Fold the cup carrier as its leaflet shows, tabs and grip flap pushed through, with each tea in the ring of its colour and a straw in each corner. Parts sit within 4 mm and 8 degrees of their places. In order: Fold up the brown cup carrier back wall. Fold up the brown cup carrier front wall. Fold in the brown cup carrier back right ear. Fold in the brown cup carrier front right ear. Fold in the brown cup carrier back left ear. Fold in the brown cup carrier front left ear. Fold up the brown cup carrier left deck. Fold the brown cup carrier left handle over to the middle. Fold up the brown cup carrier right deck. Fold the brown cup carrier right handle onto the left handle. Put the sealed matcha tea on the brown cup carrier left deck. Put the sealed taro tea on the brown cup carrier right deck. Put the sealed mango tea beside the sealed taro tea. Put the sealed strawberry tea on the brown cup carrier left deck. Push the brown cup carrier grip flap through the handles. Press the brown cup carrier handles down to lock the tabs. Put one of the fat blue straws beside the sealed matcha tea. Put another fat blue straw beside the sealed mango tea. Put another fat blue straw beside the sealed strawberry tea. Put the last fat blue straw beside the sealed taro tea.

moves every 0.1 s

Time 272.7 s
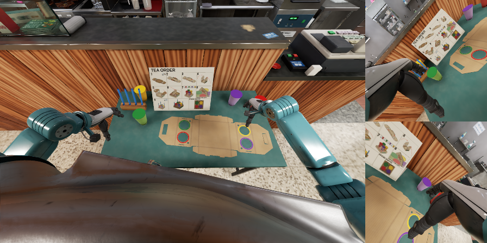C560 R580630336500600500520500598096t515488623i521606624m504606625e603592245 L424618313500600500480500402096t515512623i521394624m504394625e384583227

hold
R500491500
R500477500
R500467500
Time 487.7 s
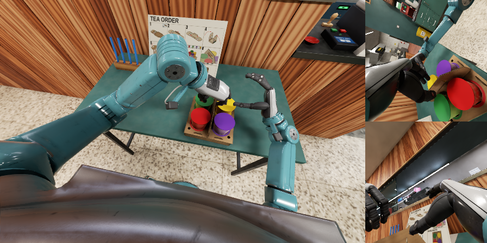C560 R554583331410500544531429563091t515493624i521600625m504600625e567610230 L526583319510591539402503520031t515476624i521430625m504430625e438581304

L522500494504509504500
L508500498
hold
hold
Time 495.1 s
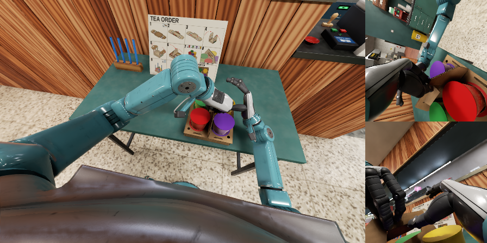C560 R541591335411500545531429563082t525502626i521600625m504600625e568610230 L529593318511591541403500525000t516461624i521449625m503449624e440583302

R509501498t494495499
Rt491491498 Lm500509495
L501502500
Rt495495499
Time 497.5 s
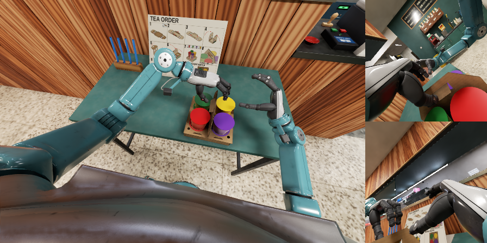C560 R559582330411500545532429563091t515494624i521600625m504600625e581607226 L529589328550586491416551516055t516488624i521419625m504419625e436589297

L495507501496500483500
L494508501497500483500
L494508501497500482500e496513483
L494508501497500482500e496511485
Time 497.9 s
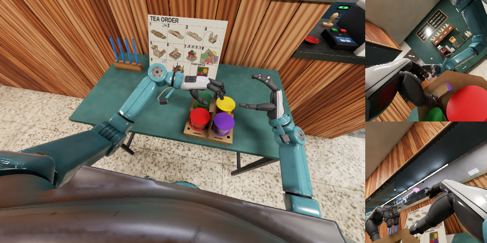C560 R559583330411500545532429563091t515494624i521600625m504600625e581607226 L527591328571569487432572513055t516488624i521419625m504419625e435596288

L494508501497500483500e500510486
L496508501496500483500e503509488
L497506501497500486500e502506492
L498503501499500493500
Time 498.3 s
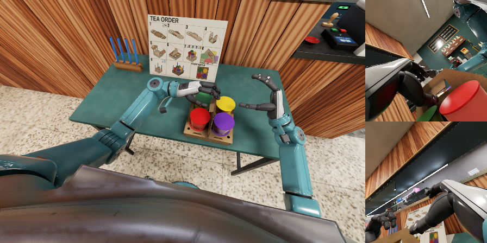C560 R559582330411500545532429563091t515494624i521600625m504600625e581607226 L526594329585550484451587509055t516488624i521419625m504419625e435599283

hold
hold
hold
L505502498500499500500
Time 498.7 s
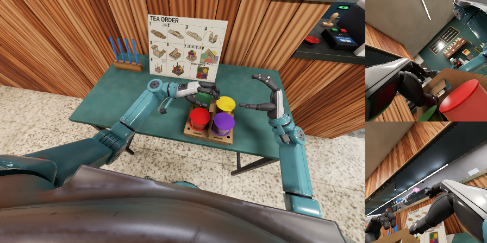C560 R559582330411500545532429563091t515494624i521600625m504600625e581607226 L526594329586548484452587509055t516488624i521419625m504419625e435599283

L509503496e500500498
L511503495500499500500e499499501
L510501497e500498502
L507500498e501499502
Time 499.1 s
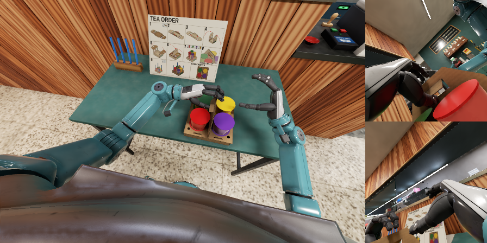C560 R559582330411500545532429563091t515494624i521600625m504600625e581607226 L530595327586548485452587508055t516488624i521419625m504419625e436600283

hold
Lt499499500
Lt499499501
Lt500498501i500503500m500502500
Lt500499500i500508500m500508500
L499500501i500512500m500511500
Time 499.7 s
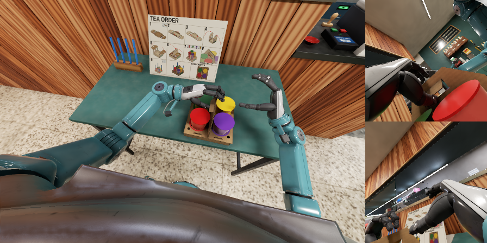C560 R559582330411500545532429563091t515494624i521600625m504600625e581607226 L531595327586548485452587508052t515489624i521422625m504421625e436599284

L498499501t500499500i500504501m500504501
L497499501t501489500i500502500m500498500
Lt502475496i500508497m501501498
L498499500t503462490i499518494m501507497
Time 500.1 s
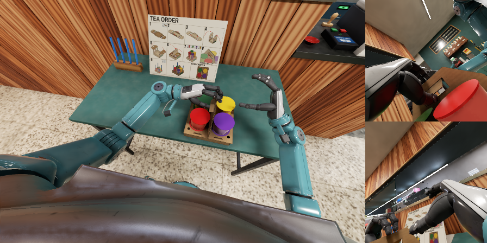C560 R559582330411500545532429563091t515494624i521600625m504600625e581607226 L530595327586548485452587508039t516481624i521430625m504426625e435599284

L498498500t503465488i499518494m500509497
L497500500t502473489i499523492m500513497
Lt501484494i500518494m500511498
Lt501489497i500515496m500507500
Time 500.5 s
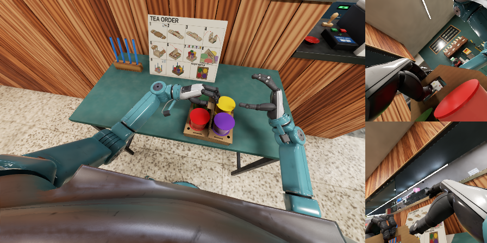C560 R559582330411500545532429563091t515494624i521600625m504600625e581607226 L529595327586549485452587508006t516461620i520441622m504439621e434599284

Lt501491498i500509499m500503501
Lt500496500i500504500m500500501
Lt500499500i500502500m500499501
Li500502499m500500499
Lt500499499i500501499m500500499
Lt500500499i500500499m500499499
Lt500501499i500500499m500498500
Lt500502500i500499500m500497500
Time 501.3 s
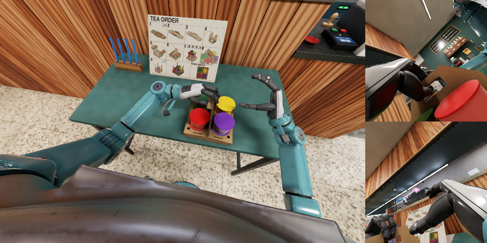C560 R559582330411500545532429563091t515494624i521600625m504600625e581607226 L529594327586549485452587508010t516464621i521439623m504439622e434599284

Lt500508501i500494501m500493501
Lt499514503i500485502m500489502
Lt499514503i500484502m500489502
Lt499511502i500492501
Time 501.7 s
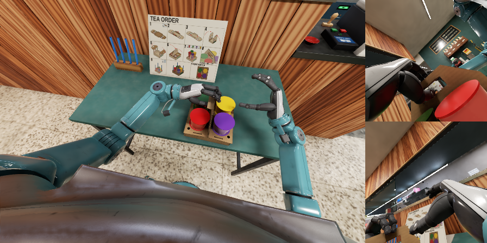C560 R559582330411500545532429563091t515494624i521600625m504600625e581607226 L529594327586548485452587508034t515476623i521426625m504428624e434599284

Lt500506501m500496501
hold
L500499500500500501500t500502500
L498497500501500506500
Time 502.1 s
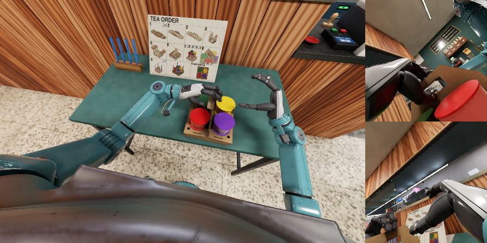C560 R559582330411500545532429563091t515494624i521600625m504600625e581607226 L529594327586549485452587508043t515482624i521424625m504424625e434599284

L495494500502500512500t500501500
L494493500502500514500
L494493500502500514500
L494493499502500515500
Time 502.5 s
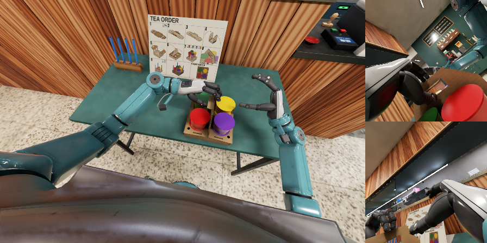C560 R559582330411500545532429563091t515494624i521600625m504600625e581607226 L526592327575565487436576511044t515483624i521424625m504424625e428595289

L494494500503500514500
L496496500502500508500
hold
hold
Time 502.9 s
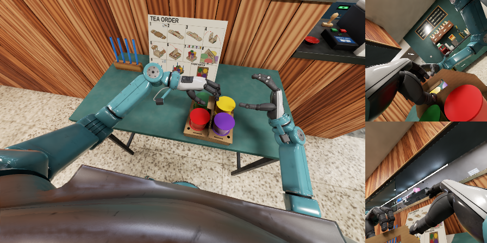C560 R559582330411500545532429563091t515494624i521600625m504600625e581607226 L524591327566574489427567512044t515483624i521424625m504424625e424590293

L500500500500500500500
L501499500500500502500t500497500i500502500m500502500
L505497499501500508500t500495500i500504500m500505500
L509494499502500514500i500504500
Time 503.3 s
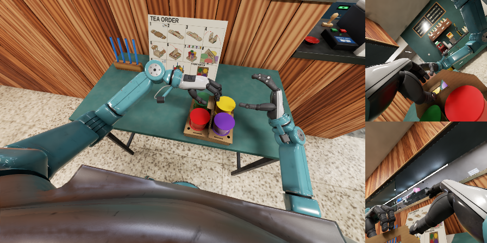C560 R559582330411500545532429563091t515494624i521600625m504600625e581607226 L525590327560579490422561513037t515480624i521427625m504427625e425589295

L510493499503500518500t500496500i500504500m500505500
L511493498504500519500t500496500i500504500m500505500
L511493498503500519500t500501500i500504500m500505500
L511493498503500519500i500504500m500505500
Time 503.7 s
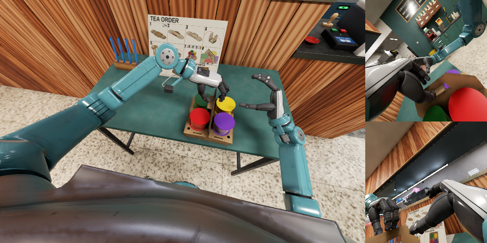C560 R559582330411500545532429563091t515494624i521600625m504600625e581607226 L529588327536593494408536515031t515478624i521432625m504433625e430578305

L511494498503500518500i500504500m500505500
L510497499503500516500i500504500m500505500
L506506500502499510500i500504500m500505500
L502512500501500504500i500504500m500505500
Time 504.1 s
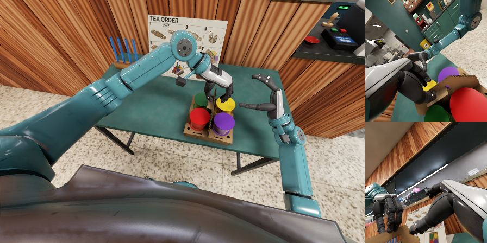C560 R559583330411500545532429563091t515494624i521600625m504600625e581607226 L532589326517598497403517516026t515479624i521437625m504440625e438570310

L499510499i500504500m500505500
L500504500i500504500m500505500
Li500504500m500505500
Li500504500m500505500
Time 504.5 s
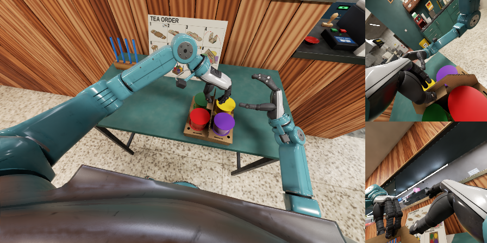C560 R559582330411500545532429563091t515494624i521600625m504600625e581607226 L532591326517599497403517516022t515480624i521441625m504446625e438571310

Li500505500m500505500
Li500505500m500503500
L500503499i500505500
L500505499t500496500i500501500
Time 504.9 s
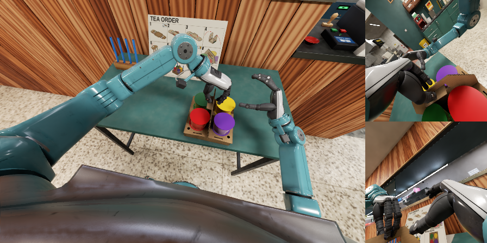C560 R559582330411500545532429563091t515494624i521600625m504600625e581607226 L531591326517599497403517516017t514480624i521447626m504449625e438571310

L500507500t501486498i500506497m500504498
L501507500t503472493i499514493m500508496
Lt504461485i498521488m501511493
Lt504466485i498517490m501511494
